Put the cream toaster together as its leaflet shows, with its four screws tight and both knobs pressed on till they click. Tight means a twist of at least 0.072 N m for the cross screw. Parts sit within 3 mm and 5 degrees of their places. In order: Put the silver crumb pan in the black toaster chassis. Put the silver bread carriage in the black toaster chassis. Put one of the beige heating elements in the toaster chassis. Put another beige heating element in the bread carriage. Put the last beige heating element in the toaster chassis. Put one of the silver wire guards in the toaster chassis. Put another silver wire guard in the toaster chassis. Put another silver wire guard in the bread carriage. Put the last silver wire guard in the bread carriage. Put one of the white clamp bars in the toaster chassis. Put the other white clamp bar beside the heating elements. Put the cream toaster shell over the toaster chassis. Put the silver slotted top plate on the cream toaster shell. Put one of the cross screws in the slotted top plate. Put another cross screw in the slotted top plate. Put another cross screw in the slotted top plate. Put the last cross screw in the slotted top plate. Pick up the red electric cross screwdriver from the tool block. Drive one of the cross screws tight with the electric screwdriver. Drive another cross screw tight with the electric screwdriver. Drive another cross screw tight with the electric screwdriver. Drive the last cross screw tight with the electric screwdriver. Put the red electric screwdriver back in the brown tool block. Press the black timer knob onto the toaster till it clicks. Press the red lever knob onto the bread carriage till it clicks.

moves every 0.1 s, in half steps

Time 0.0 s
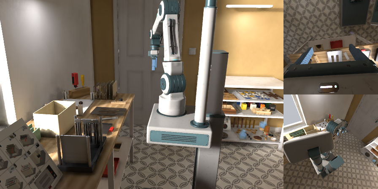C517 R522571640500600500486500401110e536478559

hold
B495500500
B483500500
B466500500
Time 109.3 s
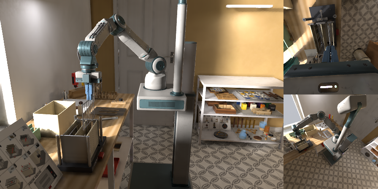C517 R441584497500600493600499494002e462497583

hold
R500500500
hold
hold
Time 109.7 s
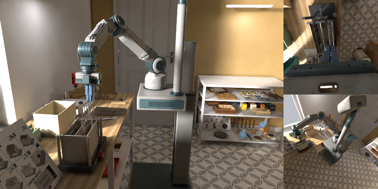C517 R441584496500600493600499494002e462498582

R499506502
R501512503
R501516503
R501516503
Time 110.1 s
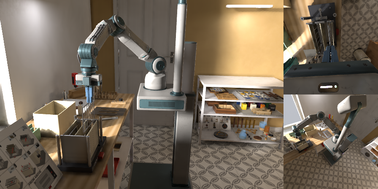C517 R441587496500600493600499494002e462499582

R500514504
R500512507
R500510504503498499500
R501508498504498500500
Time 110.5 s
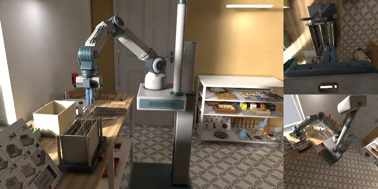C517 R441589497501600494600499495002e461499582

R500510493507500500500
R501512491510500499500
R500512493507500500500
R500512493504500500500
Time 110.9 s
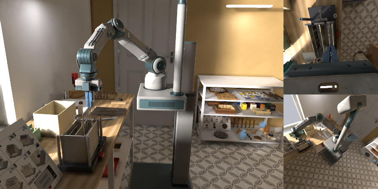C517 R441592495501600499600499495002e461503577

R499510497
R500508500
hold
R500500500
hold
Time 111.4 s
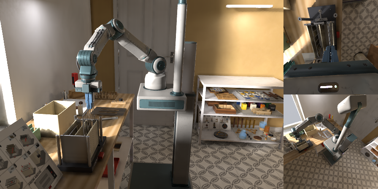C517 R441593495501600500600499495002e461504576

hold
R500518500
R500540500e486520496
R500564500
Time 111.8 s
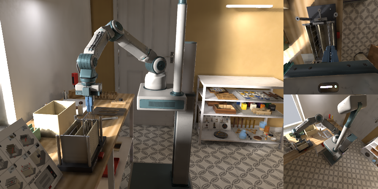C517 R441599495501600500600499495002e460506575

R500576500
R502572501
R502562501
R500544500
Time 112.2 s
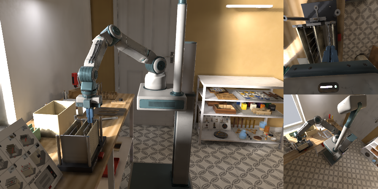C517 R442613495501600500600499495002e457512572

R500530500
R499516502
hold
hold
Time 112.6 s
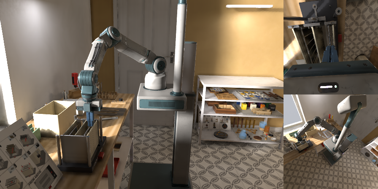C517 R441616495501600500600499495002e456514571

hold
hold
R500498500500500500515
R500498500500500500512
hold
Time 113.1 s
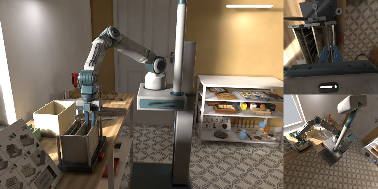C517 R441615495501600500600499495017e456514571

hold
hold
hold
R499482516500506500500
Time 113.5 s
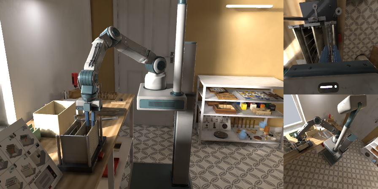C517 R441615495501600500600499495014e456514571

R497466538500514500506
R489464576500528500500
R485478609500540500500
R484490630500548500500e506434584
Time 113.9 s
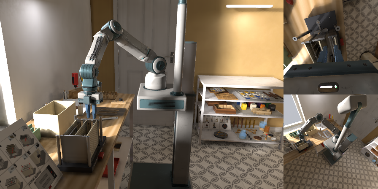C517 R440610509500600500597500477020e458503581

R483496634500550500500
R483502634501550498500
R483504634501550498500
R483504634500550500500
